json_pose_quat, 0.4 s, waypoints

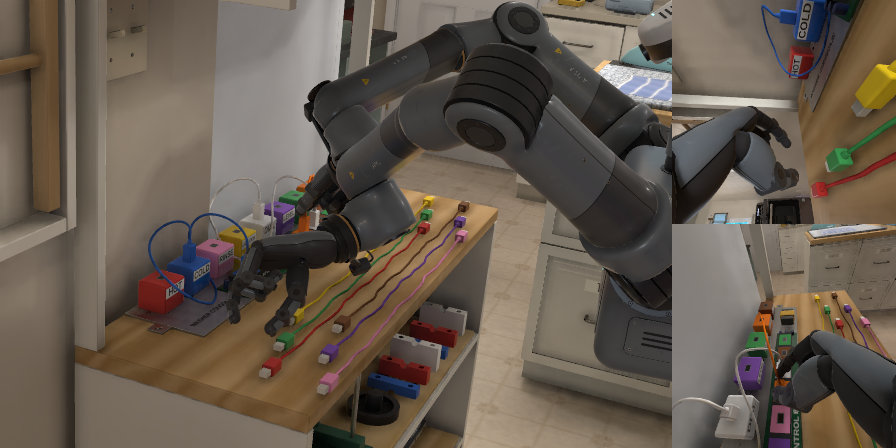R 601 -117 69, 64 -7 -77, -34 -92 -20, 3, tips 17 32 123, 25 60 125, 6 44 75, -13 40 67. L 543 279 57, 7 76 -64, -96 -11 -24, 18, tips 16 -22 123, 26 -70 124, 6 -44 75, -13 -40 66. Base. Camera 162 1356 607, 24 -91 -34, -95 -29 8
{"right": {"position": [0.601, -0.117, 0.069], "rotation": [0.034, -0.919, 0.196, -0.341], "gripper": 0.003, "thumb": [0.017, 0.032, 0.123], "index": [0.025, 0.060, 0.125], "middle": [0.006, 0.044, 0.075], "ring": [-0.013, 0.040, 0.067]}, "left": {"position": [0.543, 0.279, 0.057], "rotation": [0.354, -0.709, 0.564, 0.232], "gripper": 0.018, "thumb": [0.016, -0.022, 0.123], "index": [0.026, -0.070, 0.124], "middle": [0.006, -0.044, 0.075], "ring": [-0.013, -0.040, 0.066]}, "base": [0.000, 0.000, 0.000]}

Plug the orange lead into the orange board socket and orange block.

{"right": {"position": [0.603, -0.117, 0.059], "gripper": 0.000, "thumb": [0.017, 0.039, 0.121], "index": [0.024, 0.051, 0.122]}, "left": {"index": [0.025, -0.070, 0.124]}}
